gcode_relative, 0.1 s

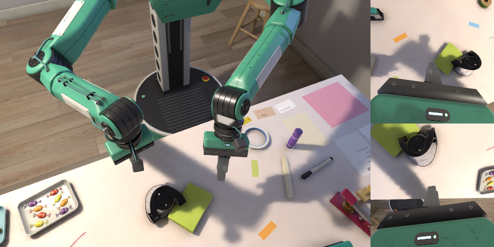R 659 -379 119, -1 0 -100, 19 -98 0, 0. L 785 -173 121, 46 -24 -86, -40 -92 4, 0. Camera 1044 -384 808, -54 22 -81, 36 93 1

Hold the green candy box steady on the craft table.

T1 G91 G1 X16.7 Y8.2 Z-2.0 A-0.1 B-0.1 C0.5 S0.4
T2 G91 G1 X3.1 Y-7.7 Z-11.1 A-0.2 B-1.6 C-0.6 S0.1
